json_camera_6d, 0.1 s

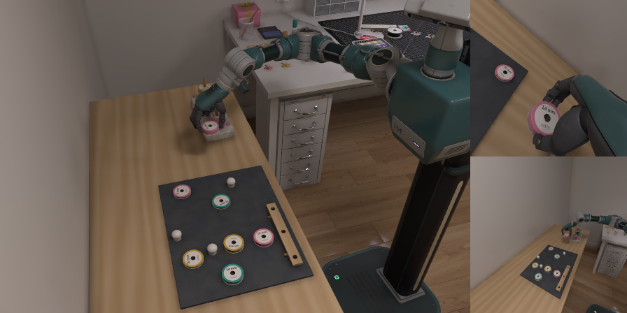R -79 -98 1334, 2 77 64, -96 19 -21, 48, tips 15 15 124, 24 78 126, 6 78 125, -11 43 56, -22 42 51. Base. Camera 948, -3 -76 -64
{"arm": {"position": [-0.079, -0.098, 1.334], "rotation": [0.282, 0.608, -0.742, -0.959, 0.192, -0.207], "gripper": 0.048, "thumb": [0.015, 0.015, 0.124], "index": [0.024, 0.078, 0.126], "middle": [0.006, 0.078, 0.125], "ring": [-0.011, 0.043, 0.056], "little": [-0.022, 0.042, 0.051]}, "base": [0.000, 0.000, 0.000]}

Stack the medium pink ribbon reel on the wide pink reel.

{"arm": {"position": [-0.077, -0.141, 1.373], "rotation": [0.281, 0.609, -0.742, -0.960, 0.193, -0.205], "gripper": 0.034, "thumb": [0.015, 0.030, 0.122], "index": [0.023, 0.069, 0.125], "middle": [0.006, 0.071, 0.124], "ring": [-0.011, 0.043, 0.056], "little": [-0.021, 0.041, 0.052]}, "base": [0.000, 0.000, 0.000]}
